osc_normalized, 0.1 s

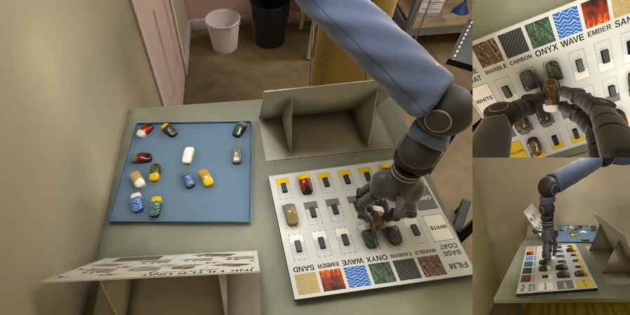R 920 -200 80, -2 -4 -100, -30 -95 4, 23, tips 0 -23 176, 15 22 178, -15 23 177. Base. Camera 1343 -518 886, -61 -4 -79, 2 100 -6

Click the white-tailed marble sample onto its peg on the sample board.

[0.031, 0.148, -0.006, -0.002, 0.002, 0.114, 0.89, 0.000, 0.000, 0.000, 0.000, 0.000, 0.000, 0.000, 0.000, 0.000, 0.000, 0.000, 0.000]
